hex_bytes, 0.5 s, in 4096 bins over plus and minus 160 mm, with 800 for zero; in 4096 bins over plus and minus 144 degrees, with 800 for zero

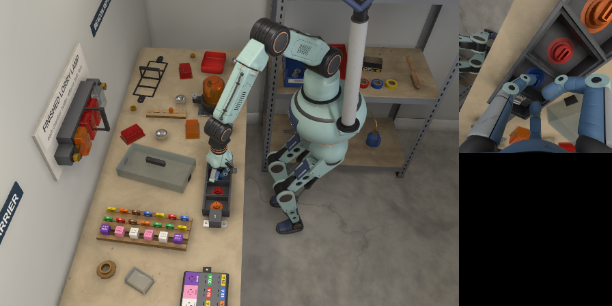R -35 1277 997, 0 100 1, -99 1 -12, 14, tips 0 -7 150, 17 10 108, -16 9 109. Base. Camera 1323, 0 76 65, 100 0 0

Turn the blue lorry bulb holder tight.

7DB9057F17F9801884F0680081A7F6800800800800800800800800800
